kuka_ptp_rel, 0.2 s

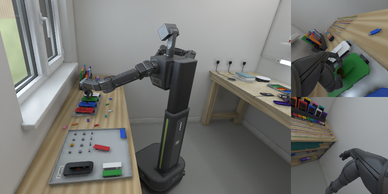R joints 102 72 -91 126 69 -75 56, 481 -266 1083, 0 -1 -100, 100 0 0, 81, tips 13 -11 103, 20 90 104, 5 89 105, -8 34 55, -18 33 50. L joints 31 67 -41 72 101 -49 -49, 517 464 844, 1 0 -100, -84 55 0, 5, tips 6 -26 91, 24 -50 93, 6 -38 60, -8 -34 55, -18 -33 49. Torso joints 737. Base. Camera -818 1040 1525, 66 -62 -42, -66 -75 8

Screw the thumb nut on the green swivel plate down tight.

R: PTP_REL {A1 0.02, A2 0.11, A3 0.02, A4 0.10, A5 0.02, A6 0.00, A7 -0.01}
R: GRIP(80.1)
L: PTP_REL {A1 -0.09, A2 0.12, A3 0.01, A4 0.20, A5 0.02, A6 0.09, A7 0.09}
L: GRIP(9.6)
L: SET_thumb({thumb_x 0.6, thumb_y 1.9, thumb_z 0.0})
L: SET_index({index_x 0.3, index_y -3.1, index_z 0.0})
